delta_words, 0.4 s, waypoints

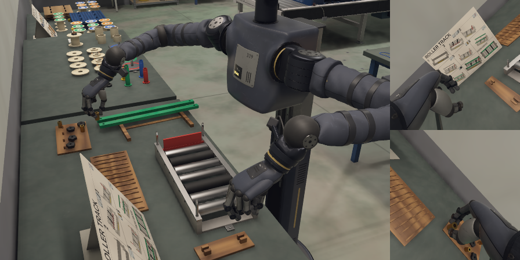R -378 667 1337, -1 100 0, -82 -1 -57, 11, tips 15 33 124, 24 58 125, 6 60 125, -10 41 58, -21 40 53. L 104 597 694, 0 100 0, 97 0 22, 27, tips 15 -26 125, 24 -68 126, 6 -68 125, -10 -40 66, -21 -39 59. Base. Camera 830, -1 49 87, 100 2 0

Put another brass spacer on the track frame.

R right 116 up 1 near 29 ccw 24 tipright 1 close 11t501509498i499495498m500497499r499501498l500501498 L right 0 open 1t500500500m500500500r500500500l500500500 B500500500
